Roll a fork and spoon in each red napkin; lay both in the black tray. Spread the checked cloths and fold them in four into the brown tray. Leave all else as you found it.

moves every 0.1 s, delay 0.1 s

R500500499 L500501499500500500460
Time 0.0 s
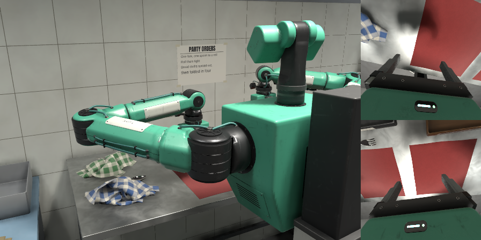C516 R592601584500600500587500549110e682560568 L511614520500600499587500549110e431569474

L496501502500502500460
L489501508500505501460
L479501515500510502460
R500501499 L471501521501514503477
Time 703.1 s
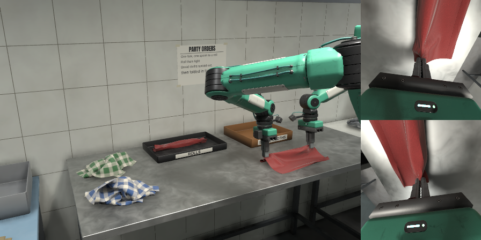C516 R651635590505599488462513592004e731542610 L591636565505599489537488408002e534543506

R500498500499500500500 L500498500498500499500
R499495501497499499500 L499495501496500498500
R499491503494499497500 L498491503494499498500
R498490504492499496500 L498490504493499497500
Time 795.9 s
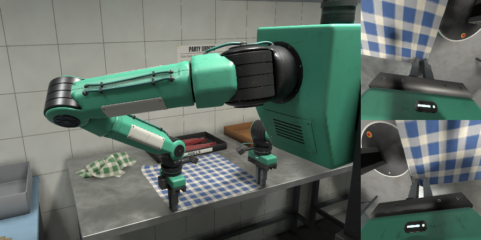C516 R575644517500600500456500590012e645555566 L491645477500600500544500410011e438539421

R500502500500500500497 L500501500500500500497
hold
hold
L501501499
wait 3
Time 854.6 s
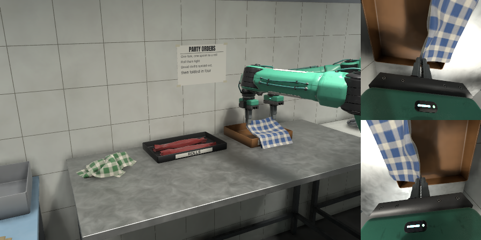C516 R627619663502600495456505590004e712551633 L588620644502600495544495410004e575547555

Re499510500 Le501510499
Re499511500 Le501511499
Re499512499 Le501511499
Re499512499 Le501512500
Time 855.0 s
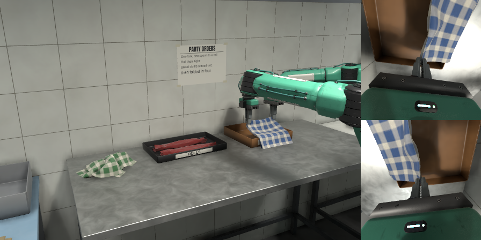C516 R627619663502600495456505590004e713556634 L588620644502600496544495410004e574552554

R501501499e499511499 Le501511500
Re498509499 L501501498e501510500
Re498508499 Le501508500
Re498508499 Le502507501
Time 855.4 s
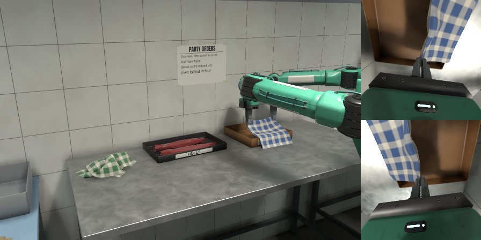C516 R627619663502600495456505590004e713560634 L588620644502600495543495410004e574556554

hold
Re498505499 Le501506501
R500501499 L500501499
Re498504499 Le501505501
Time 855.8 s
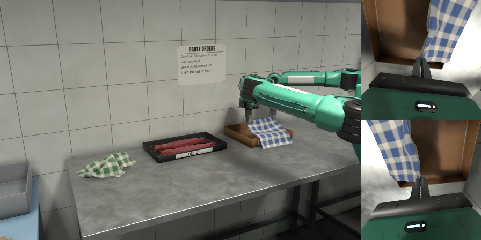C516 R627619663502600495456505590004e713563633 L588620644502600495543495410004e574558554

hold
hold
hold
R501501499
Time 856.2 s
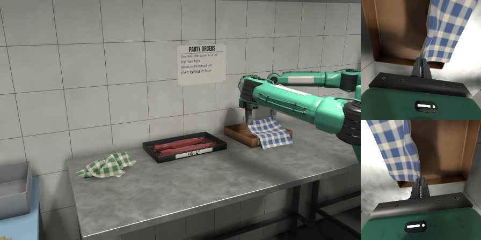C516 R627619663502600495456505590004e713563633 L588620644502600495544495410004e574559554

hold
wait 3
R499503503501500500500 L499503503
R496506507502499501500 L496506508502499501500
R493510512503499501500 L493509513503499502500
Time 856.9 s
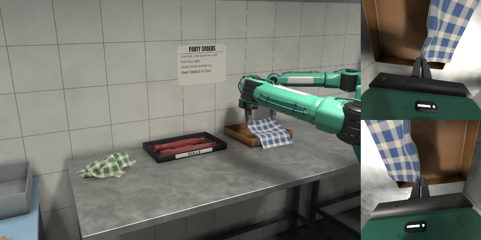C516 R627620664502600496456504590004e713564633 L588621645502600496544495410004e575559554

R492511516504500502500 L492511516504500502500
R490512518504500502500 L491513518504500502500
R491513518504500502500 L491512518504500502500
R491513517504500502500 L491513517504500502500
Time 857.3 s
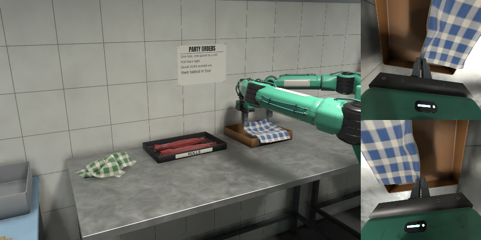C516 R623625671500600501456499590004e708566632 L584625652500600501544501410004e579563558

R491513517505500502500 L491514517504500502500
R491514516505500503500 L491515516505500502500
R492516515505500503500 L492515516505500503500
R492516515505500503500 L492515516505500503500
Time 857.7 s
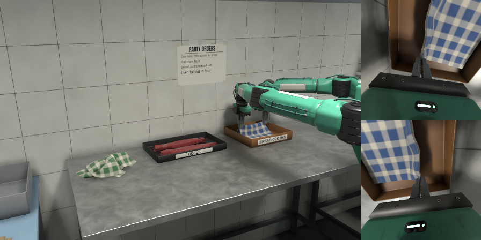C516 R620630678497600506456493590004e703570629 L580631659497600506544506410004e585569562

R492516514505500502500 L494516515505500503500
R494514512504500502500 L494513512504499502500
R496509508503499502500 L496509508503499501500
R499504504502500501500 L499505504502500501500
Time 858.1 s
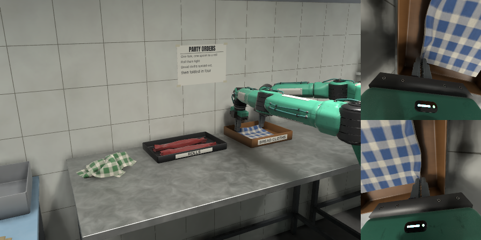C516 R616637684494599513456486589004e698575627 L577637665494599512544513411004e593574566

hold
hold
L500500498
hold
hold
